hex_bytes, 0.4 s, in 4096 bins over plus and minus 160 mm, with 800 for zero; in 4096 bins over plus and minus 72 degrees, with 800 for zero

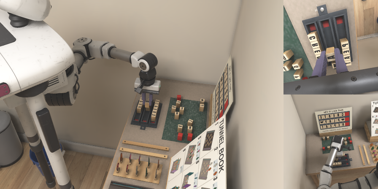R 23 889 997, 0 100 0, -98 0 22, 19. Base. Camera 966, 0 65 76, 100 0 0

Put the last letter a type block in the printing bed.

80380197B7FF8007F2E1D800800800
